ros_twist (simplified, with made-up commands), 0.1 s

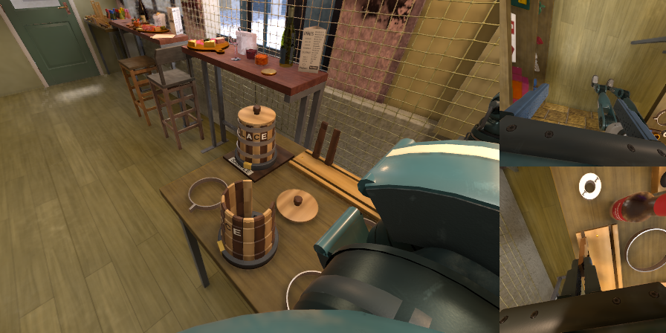R 33 -706 1023, 0 0 -100, 1 100 0, 7. L 372 412 1297, 0 0 -100, 0 -100 0, 110. Base. Head -43 41. Camera 91 -57 1426, 55 -51 -66, -68 -73 0

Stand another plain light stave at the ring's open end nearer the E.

right_twist: {linear: {x: -0.001, y: 0.000, z: 0.011}, angular: {x: 0.00, y: 0.00, z: 0.00}}
right_gripper: {position: 0.000}
left_twist: {linear: {x: 0.000, y: 0.000, z: 0.000}, angular: {x: 0.00, y: 0.00, z: 0.00}}
left_gripper: {position: 0.110}
cmd_vel: {linear: {x: 0.000, y: 0.000}, angular: {z: 0.00}}
head: {pan: 0.00, tilt: 0.00}
